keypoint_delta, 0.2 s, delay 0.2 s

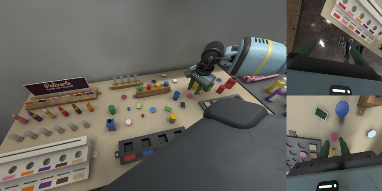R 264 425 394, -1 100 1, -57 -1 82, 32. L -422 282 -99, 0 100 0, 85 0 53, 110. Base. Head -32 50. Camera 1260, 0 77 64, 100 0 0

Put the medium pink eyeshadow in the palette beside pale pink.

R501520501505501493493500509
